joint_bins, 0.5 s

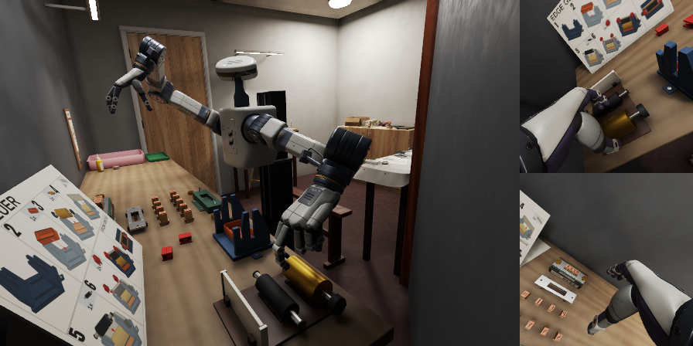R joints 123 5 -77 78 -97 101 -108, 516 72 382, 0 0 -100, 100 0 0, 96, tips 15 -12 123, 21 106 124, 4 106 125, -13 107 122, -28 104 102. L joints -41 64 72 76 86 -82 -39, 308 739 82, 0 0 -100, -100 0 0, 71, tips 15 -4 125, 24 -90 126, 6 -90 126, -10 -40 66, -21 -39 59. Torso joints 592. Base. Camera 584 1089 370, -47 -84 -26, -86 50 -6

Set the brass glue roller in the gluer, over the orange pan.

128 128 128 128 128 128 128 255 128 128 128 128 128 128 128 128 128 128 128 128 128 128 128 131 126 119 124 130 134 121 169 128 125 128 128 129 128 128 132 128 128 128 128 128 128 128 128 128 128 128
